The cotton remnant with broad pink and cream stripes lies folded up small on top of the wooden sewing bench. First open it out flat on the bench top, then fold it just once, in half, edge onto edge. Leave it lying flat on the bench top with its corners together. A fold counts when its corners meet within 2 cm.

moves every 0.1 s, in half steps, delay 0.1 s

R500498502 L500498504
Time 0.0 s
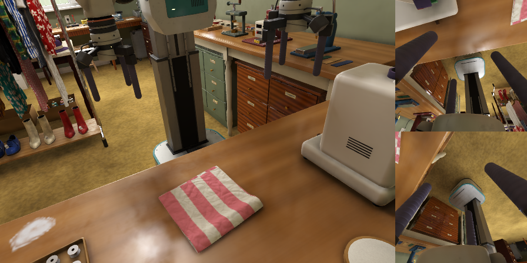C532 R443561406500600500411500455116e474428469 L555555400500600500410500455116e561452492

R500504502 L500504504
R500516504e502524496 L502516502e500528496
R502532502e502540498 L502534502e500546496
R502544502e503550494 L500546504e500554496
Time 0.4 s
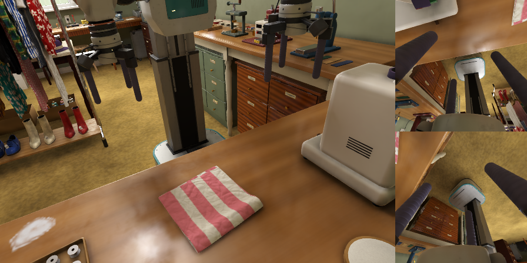C532 R443565406500600500411500455116e474430469 L555558400500600500411500455116e561454491

R502548502e503550490 L500548502e501554494
R500546504e503548492 L500544502e501552494
R500536502e502544496 L502536504e500548496
R500522502e502538504 L502522504e500542500
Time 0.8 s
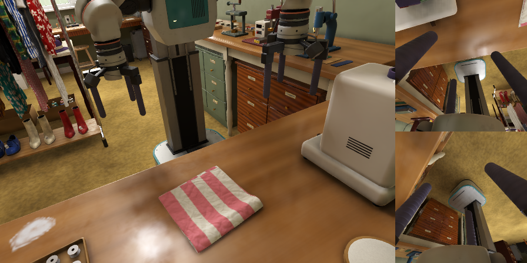C532 R443575406500600501411500455116e474440468 L555568400500600500411500455116e561464491

hold
hold
hold
L500502504
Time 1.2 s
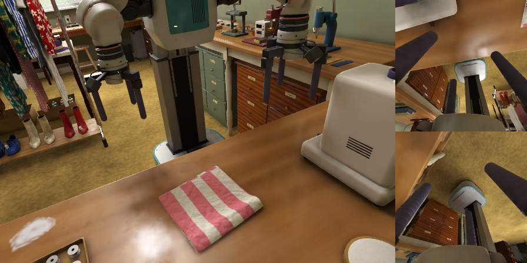C532 R443577406500600500411500455116e474444469 L555570401500600500411500455116e561468492

hold
hold
R502500502
R506502497498496500500
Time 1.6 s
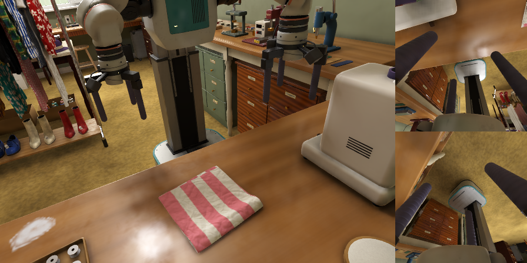C532 R443577406500600500411500455116e474444469 L555571401500600500411500455116e561468492

R513506491496494498500
R518508486494492497500
R522512480492490497500
R527514477492486497500
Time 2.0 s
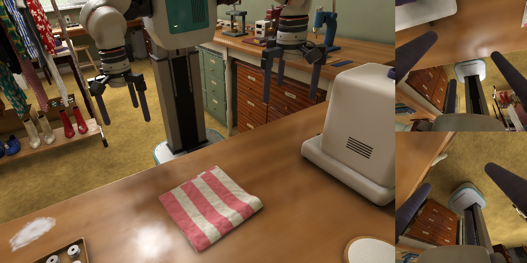C532 R446579403502600497413500450116e474445468 L555570401500600500411500455116e561468492

R533518473490484497500
R540520468489482495500
R544520465487482495500
R548522463485482494500
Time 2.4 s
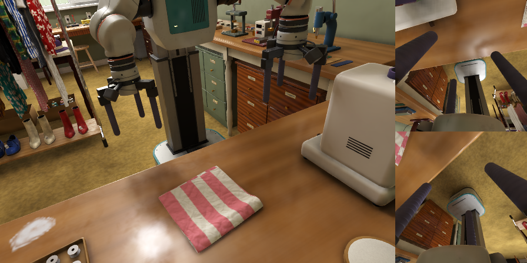C532 R455584395506599489421498439116e472447464 L555571401500600500411500455116e561468492

R555522460485480494500
R559522456483478494500
R563520455480480496500
R565520455480480496500e495522473
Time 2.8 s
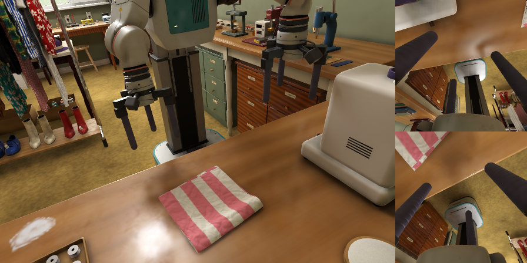C532 R466589386511597480430494429116e469449460 L555570401500600500411500455116e561468492

R567516453478480496500e491524471
R567514453478482498500
R567512455478484498500
R565510457478486500500
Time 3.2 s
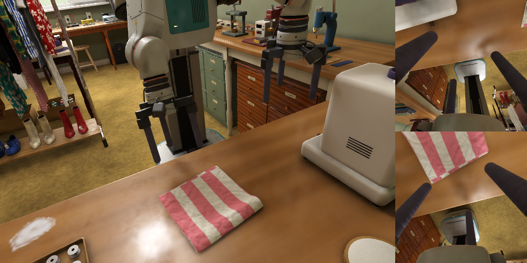C532 R481594376517593468441483421116e468453455 L555571401500600500411500455116e561468492

R561504456478488500500e477526467
R559502458480490502500
R555500460479492504500
R550498463481494504500e470530463
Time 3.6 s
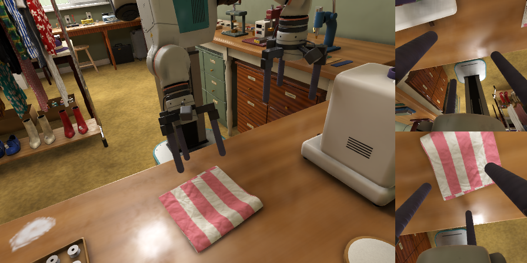C532 R495595366519587455448470420116e464458449 L555570401500600500410500455116e561468492

R542494466485498506500e475530467 L500498502
R535494472489500509500e479534470
R527494477493500511500e479534472
R520494480495500511500e479534474
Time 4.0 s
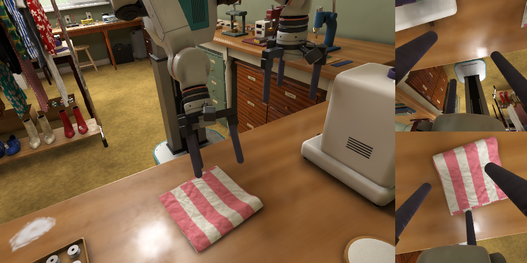C532 R504595357514584447452459422116e456465441 L555571400500600500411500455116e561468492

R516494486499502512500e477534473
R509494491503502512500e475536473
R505492492507502513500e475536475
R502494498509502511500e476536477
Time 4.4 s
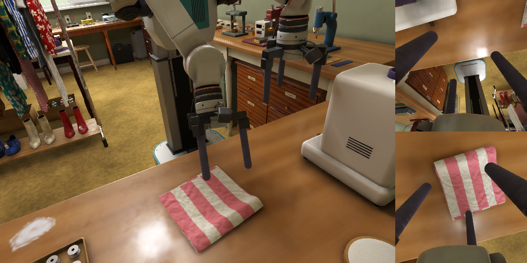C532 R506594354506585448455455422116e452469437 L555571400500600500411500455116e561468492

R500494504513500511500
R495494508515498512500e476534479
R493492509517498510500e474536479
R491492511519498508500e478534483
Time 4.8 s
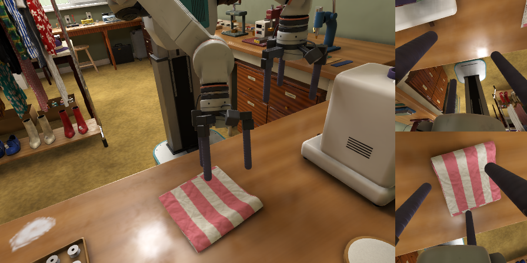C532 R506593355498590457459460418116e447475433 L555570400500600500411500455116e561468492

R492492515519496506500e479532486
R494490517520494504500e481530486
R492488517522492504500e483532486
R492488517522492502500e485530488
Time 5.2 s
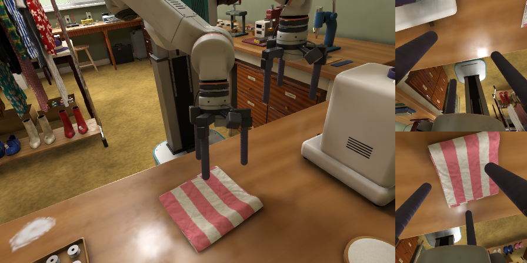C532 R504591358495596471464471411116e441480430 L555570400500600500411500455116e561468492

R492488517520492500500e487526491
R492488517518492500500e489526491
R492486515516492500500e491526491
R493486513516492498500e493522493
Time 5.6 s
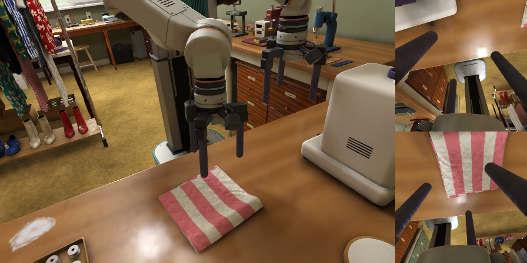C532 R502589361496599485470485406116e436484428 L555571400500600500411500455116e561468492

R495488513514492498500e495522493
R497488512512494497500e497522494
R497488512510494497500
R497490510508494499500
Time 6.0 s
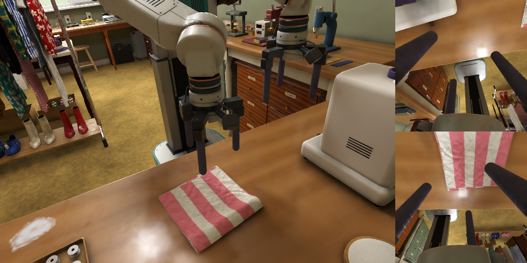C532 R501587363499600496475496403116e433487427 L555570400500600500411500455116e561468492

R497492508506496499500
R497494506
R500496504502498500500
R500496504
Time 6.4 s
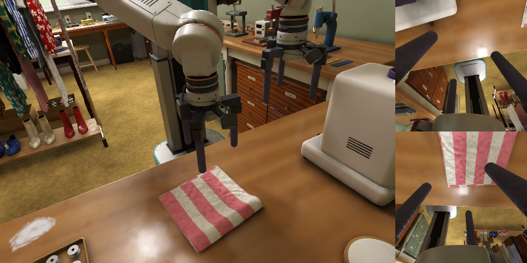C532 R500586364500600500478500402116e432487427 L555571400500600500411500455116e561468492

R502496504500500500500
R500496502
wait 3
R502496504
R501496506
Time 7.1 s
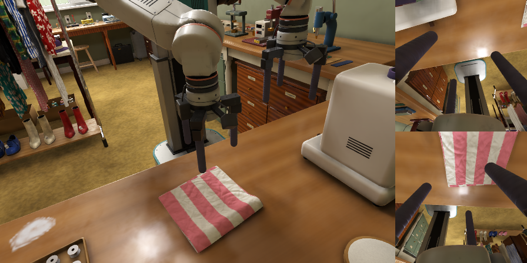C532 R500586364500600500479500402116e432488427 L555571400500600500411500455116e561468492

hold
R500496504
hold
R500498504500500500477
R504514500
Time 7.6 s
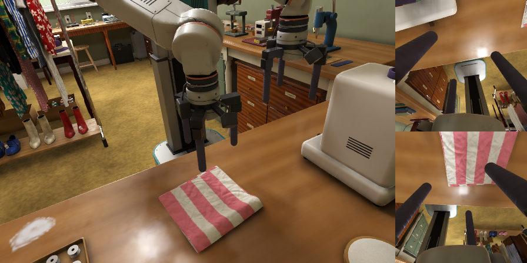C532 R500585364500600500479500402116e432487427 L555571400500600500411500455116e561468492

R508538497500500500460
R510554497500500500479
R510556497498500500493e523546492
R508548497e521542494
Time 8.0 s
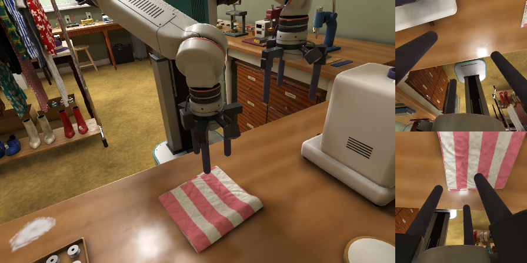C532 R502593363500600501479501402072e435492426 L555571400500600500411500455116e561468492

R504538498e519536496
R504530500
R502526502
R500524502
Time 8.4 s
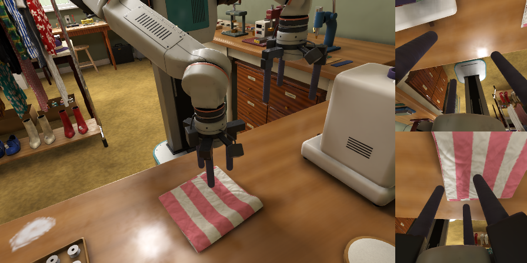C532 R503603362500600500478500402067e438498425 L555570400500600500411500455116e561468492

R500522502
R500514504
hold
hold
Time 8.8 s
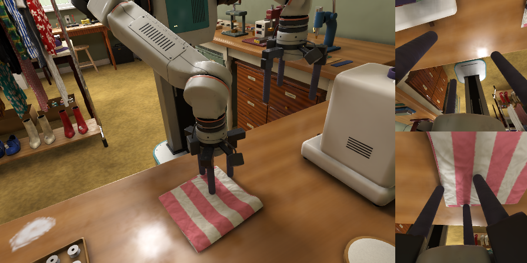C532 R503608362500600500478500402067e439501425 L555571400500600500411500455116e561468492

hold
R502498502
hold
R500500502
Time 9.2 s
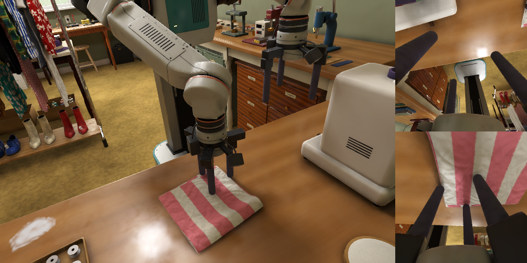C532 R503608362500600500478500402067e439501425 L555571400500600500411500455116e561468492

R500502504
R500504504
R500506504500500500490
R502506504500500500490
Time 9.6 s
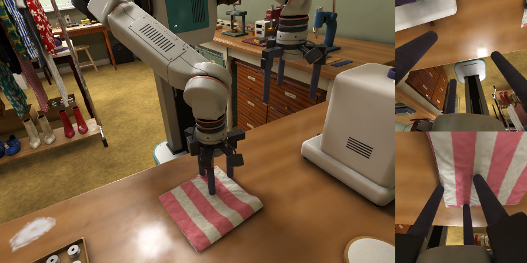C532 R503608362500600500478500402067e439501425 L555570401500600500411500455116e561468492

R501506506500500500490
R499506506500500500490
R499506508500500500490
R501508508500500500490
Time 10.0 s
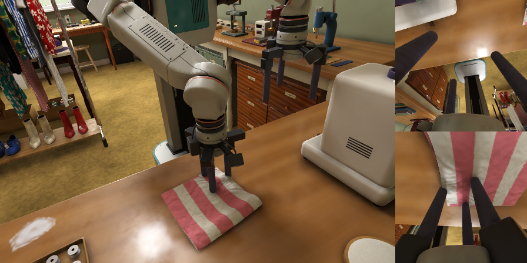C532 R503608362501600499478500402048e439501425 L555570400500600500411500455116e561468492

R501508508500500502490
R499508508502500502490
R499508508502500500490
R499508508500500500490
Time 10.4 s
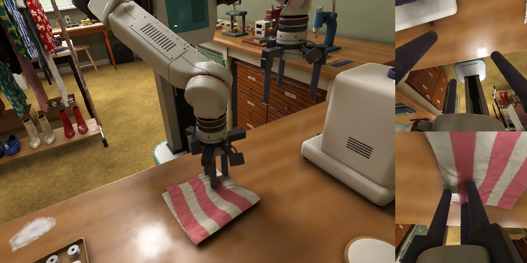C532 R504608363500600500478500402030e439501425 L555570401500600500411500455116e561468492

R499508508500500500490
R499508508500500500490
R499508508500500502490
R499508508
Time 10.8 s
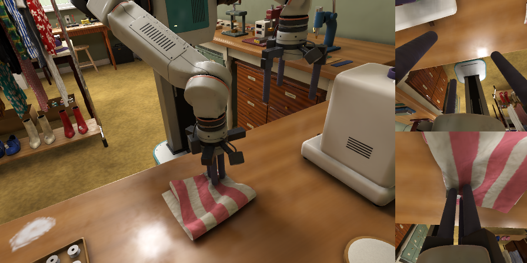C532 R504608364501600500478500402012e439501425 L555570401500600500411500455116e561468492

R499508508500500500495
R499508508500500500495
R499508508502500500495
R499508508502500502495
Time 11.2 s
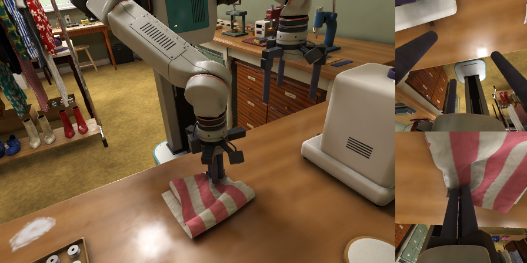C532 R504608364501600499478499402009e438500425 L555570400500600500410500455116e561468492

R499508508500500502495
hold
hold
hold
R501504510
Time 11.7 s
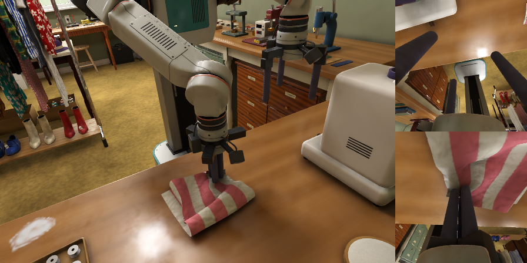C532 R504608365500600499478499402009e439500425 L555570400500600500411500455116e561468492

R511490525 L503496506
R525474545502502500500 L508494515500498500494
R536474558500504500500 L521488530
R541484565500506500500 L531482546498496500490
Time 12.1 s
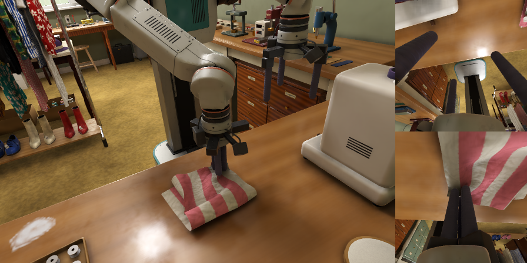C532 R508605371500600500477500403009e439496426 L556570402500600500411500455116e561467492

R543494569502506500500e522490504 L535480552498496500500
R543496567502504500500e524494505 L535482552500496500495
R541498567500504500500e525488507 L533484550502496500500
R541500567500506500500e531488507 L533482550502494500495
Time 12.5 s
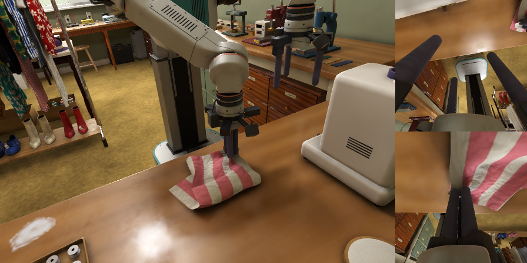C532 R517604385500600500474500404009e442491427 L563566413500600499412500452101e566457500

R541498565502506500500e535492508 L535480552
R539496565502506500500e533490510 L531482550500496500495
R530490554504510498500e521494506 L522492543500494500500
R518484534506514497500 L507500531500494500497
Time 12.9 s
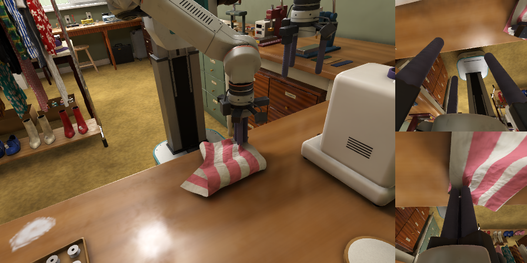C532 R525604399500600501469501405009e448486429 L570563423500600499414500449091e571450509

R497476506513520493500 L485516512502496500500
R480468482517526490500 L466528494500496500496
R471464469519528490500 L455534487500496500500
R469466468519528490500 L455532489500496500497
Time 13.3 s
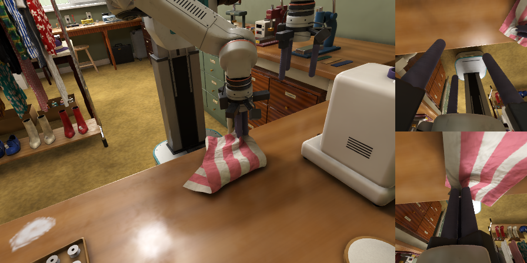C532 R524599399506599510454512412009e445485429 L567567425500600500416500446084e570449509

R471466471517530492500 L457532489500496500500
R475468473517530494500 L459530489500496500500
R477476473517528496500 L457528487500496500500e481528470
R479486474518528500500 L455524485
